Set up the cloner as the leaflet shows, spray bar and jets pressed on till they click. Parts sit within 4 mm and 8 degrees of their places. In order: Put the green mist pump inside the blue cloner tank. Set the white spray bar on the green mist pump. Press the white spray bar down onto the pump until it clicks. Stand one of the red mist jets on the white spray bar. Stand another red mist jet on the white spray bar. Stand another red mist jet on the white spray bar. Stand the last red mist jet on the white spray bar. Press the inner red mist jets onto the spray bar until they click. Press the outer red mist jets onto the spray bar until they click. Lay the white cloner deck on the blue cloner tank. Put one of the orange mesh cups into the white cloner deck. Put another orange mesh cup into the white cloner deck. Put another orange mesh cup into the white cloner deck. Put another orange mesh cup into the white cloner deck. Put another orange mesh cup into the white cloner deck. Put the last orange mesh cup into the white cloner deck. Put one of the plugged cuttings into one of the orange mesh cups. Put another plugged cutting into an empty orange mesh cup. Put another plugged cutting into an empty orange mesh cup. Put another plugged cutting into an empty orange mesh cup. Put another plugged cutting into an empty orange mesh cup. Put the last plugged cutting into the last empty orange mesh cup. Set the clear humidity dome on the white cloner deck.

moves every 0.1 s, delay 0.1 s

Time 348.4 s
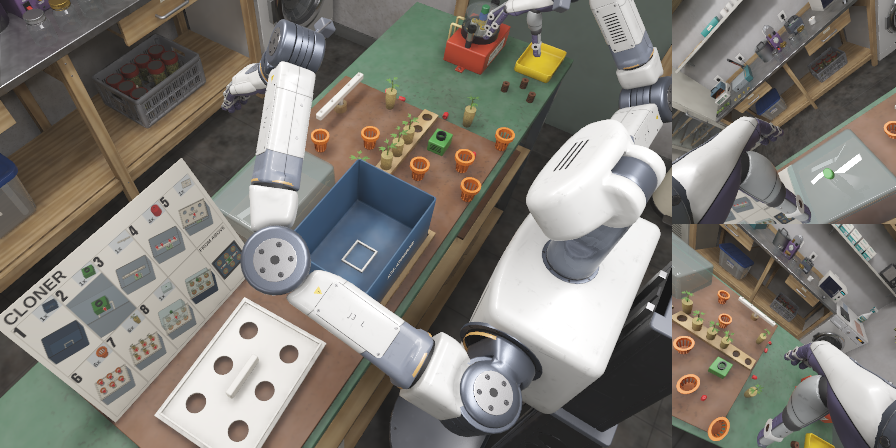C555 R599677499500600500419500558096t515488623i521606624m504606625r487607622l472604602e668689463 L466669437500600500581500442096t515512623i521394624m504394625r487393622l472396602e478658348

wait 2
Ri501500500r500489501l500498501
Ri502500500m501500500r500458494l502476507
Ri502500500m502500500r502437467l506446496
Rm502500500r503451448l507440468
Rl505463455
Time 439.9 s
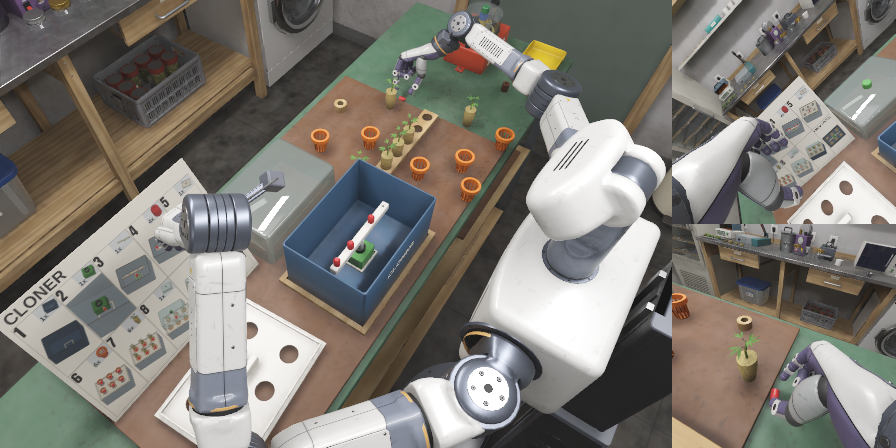C555 R549744541476588459414501551016t515525625i515568626m507544574r490540566l479539559e625700481 L449670361500600500570500429060t515490624i521415626m504416625r488415622l473413609e468674279

hold
hold
hold
R499510499
R498519497
R498521496
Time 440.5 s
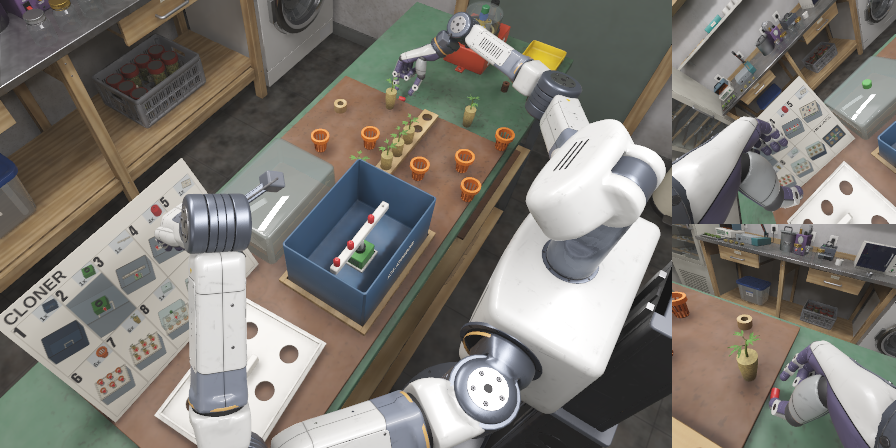C555 R549746541476588460414500551016t515525625i515568626m507544574r490540566l479539559e624702480 L449670361500600500570500429060t515490624i521415626m504416625r488415622l473413609e468674279

R499515498
R500507499
hold
R500503499500500500500
R500503500
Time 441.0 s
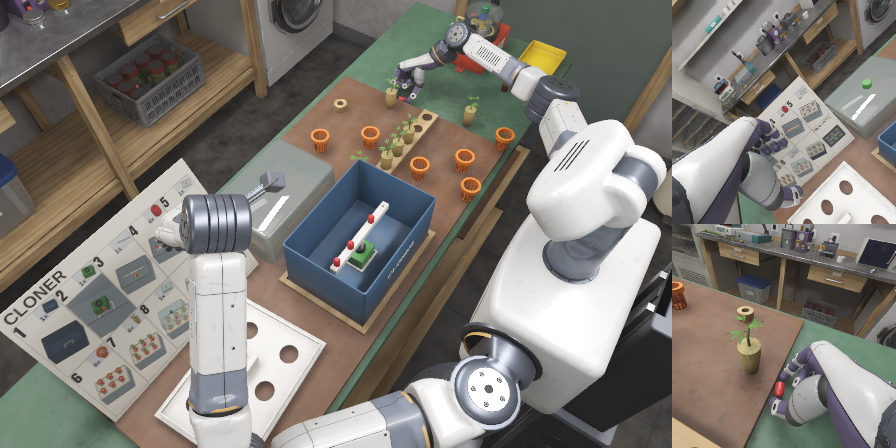C555 R549750540476588460414500552015t515526625i515568626m507544574r490540566l479539559e625703480 L449670360500600500570500429060t515490624i521415626m504416625r488415622l473413609e468674279

hold
Rt500505500i501493500
hold
Rt500506500i501493500
Rt499506500i500493500
Rt499506500i501493500
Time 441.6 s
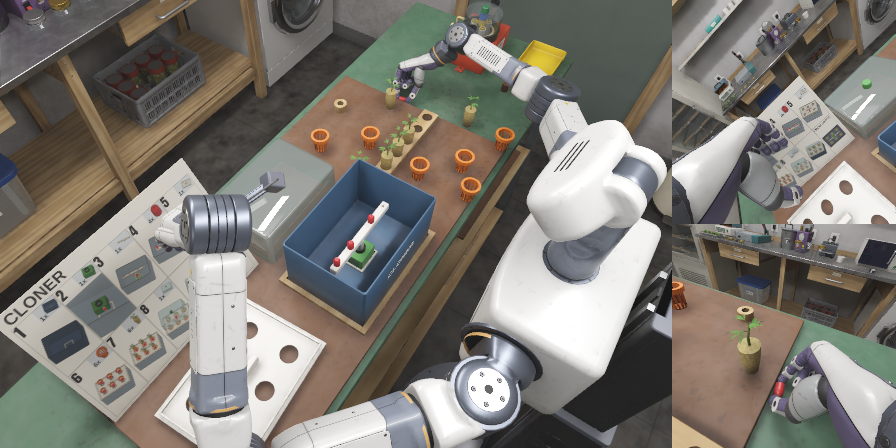C555 R549750540476588460414500551008t516529625i516561626m507544574r490540566l479539559e625703480 L449670360500600500570500429060t515490624i521415626m504416625r488415622l473413609e468674279

Rt499503499i500496499
Rt499507497i501493497m500500499r500500499l500500499
Rt500511496i502490496m500500497r500500497l500500497
R500498503502499499500l501500497
R500489508506497498500i501492497m500500497r500500497
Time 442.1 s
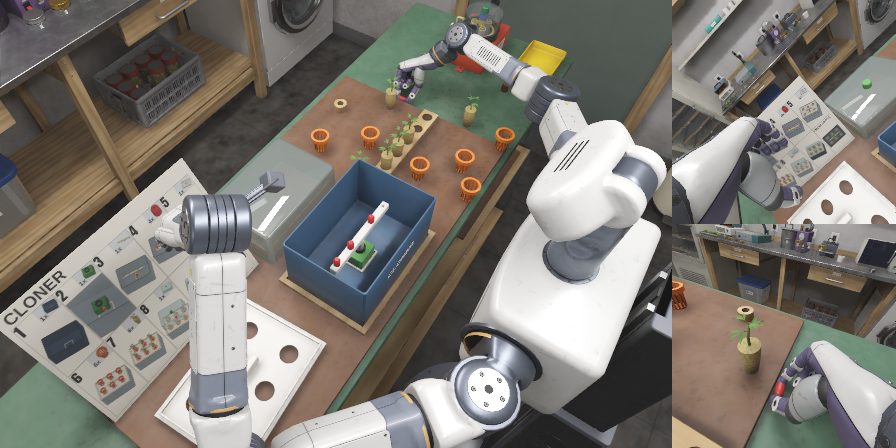C555 R549750540476589460414500551006t516530624i516558626m507544572r490540563l479539557e624703480 L449670360500600500570500429060t515490624i521415626m504416625r488415622l473413609e468674279

R499482513510494496500t500509498i501493498m500500497r500500497l501501497
R497483513513492494500t500506499i500495499m500500497
R495488512515491493500i500496499m500500497r500501498l500501498
R494491512516491494500
R495492513516491494500i501495498
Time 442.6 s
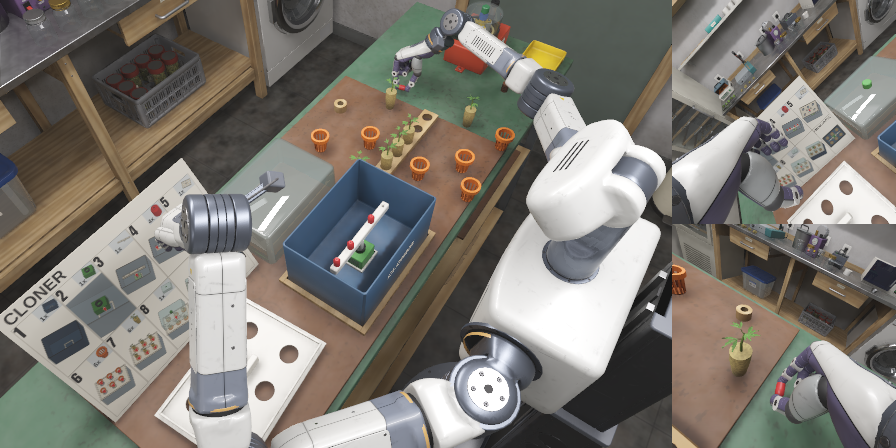C555 R548744547489597478408498540007t515530625i516559626m507544568r490541560l479540554e619699482 L449670361500600500570500429060t515490624i521415626m504416625r488415622l473413609e468674279

R495492512516491494500
R495500511515492494500
R496515509512493494500
R497521506509495496500
R499515503
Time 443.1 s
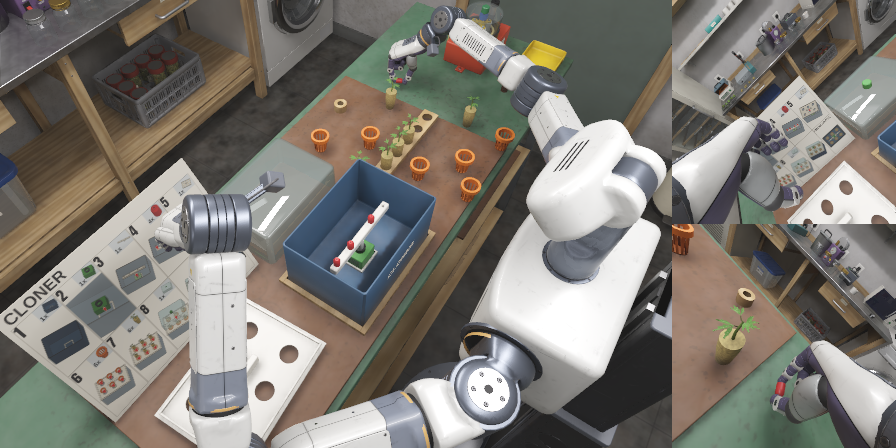C555 R546746552499600498404500528007t515530625i516559626m507544568r490541560l479540554e616698482 L449670360500600500570500429060t515490624i521415626m504416625r488415622l473413609e468674279

hold
R501500500500500500500
hold
hold
R499501500500504500500
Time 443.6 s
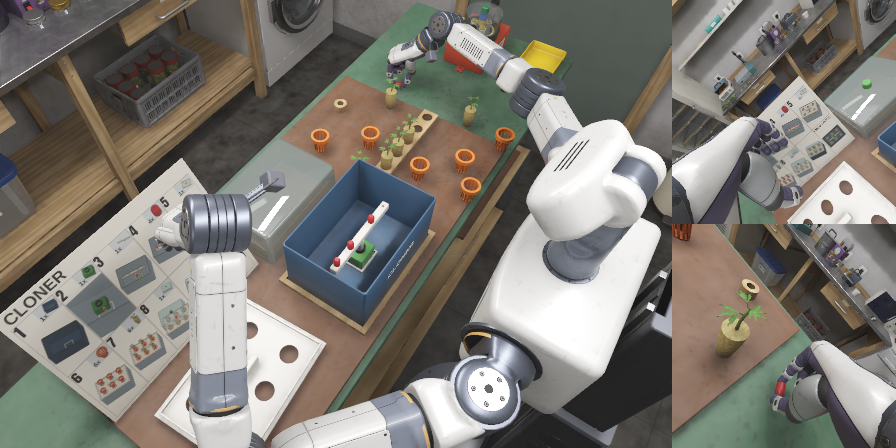C555 R546748553500600500404500527007t515530625i516559626m507544568r490541560l479540554e615699482 L449670361500600500570500429060t515490624i521415626m504416625r488415622l473413609e468674279

R500502500500509500500
R501503500500511500500t502506499r500500501l500500501e513497500
R500503500500511500500
R500505500500508500500
R499506500500505500500
